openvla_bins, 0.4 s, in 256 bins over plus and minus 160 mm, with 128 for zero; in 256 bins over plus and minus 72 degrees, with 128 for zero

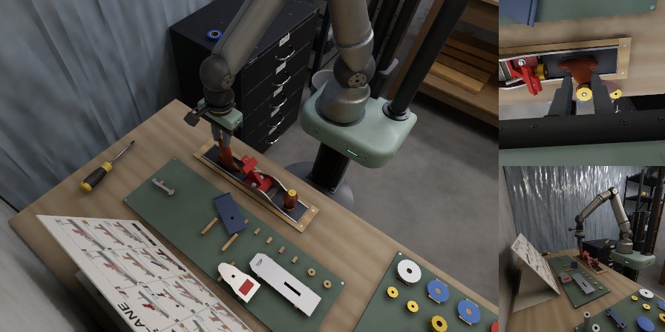R -75 -73 891, -3 57 82, -78 -52 34, 24. Base. Camera 1639, 3 -57 -82

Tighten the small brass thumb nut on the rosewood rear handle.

131 123 131 128 128 128 54 128 128 128
